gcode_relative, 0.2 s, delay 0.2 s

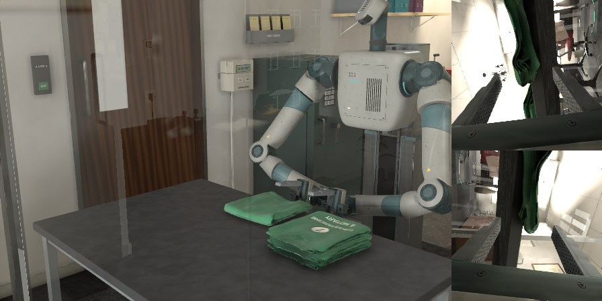R 524 -83 -6, 98 0 21, -21 0 98, 88. L 523 67 -7, 98 0 21, 21 0 -98, 89. Base. Camera 1861 1145 610, -64 -73 -23, -75 67 -2

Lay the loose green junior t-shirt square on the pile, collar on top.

T1 G91 G1 X0.4 Y-0.2 Z0.2
